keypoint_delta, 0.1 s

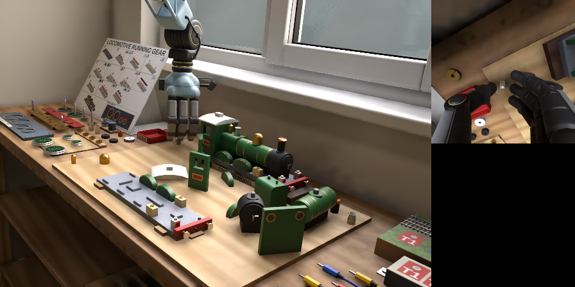R -82 347 1185, 0 100 -4, 22 -4 -97, 26, tips 0 -25 176, 30 23 178, 0 24 178, -30 24 178. Camera 397, 2 30 95, 100 -7 0

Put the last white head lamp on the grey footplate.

R500509500500500500500500500t500500500i500500500m500500500r500499500
